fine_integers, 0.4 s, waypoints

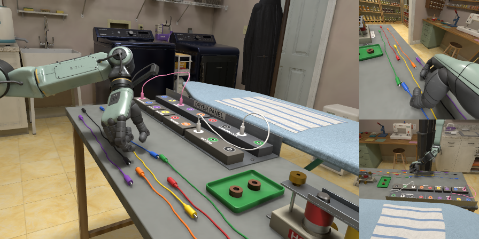R 159 -462 28, 1 -43 -90, -99 9 -5, 23, tips 23 27 129, 23 86 131, 8 52 89, -13 48 80. Base. Camera -463 -716 329, 93 22 -31, 25 -97 6
15931,-46195,2769,18909,-20843,4774,2314,2252,2659,12909,2270,8562,13063,827,5205,8923,-1341,4804,7958,0,0,0

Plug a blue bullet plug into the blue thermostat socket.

17313,-49453,-144,15630,-22722,3498,1472,2255,3238,12911,2362,7568,13063,828,5206,8933,-1341,4828,7916,-3,0,0
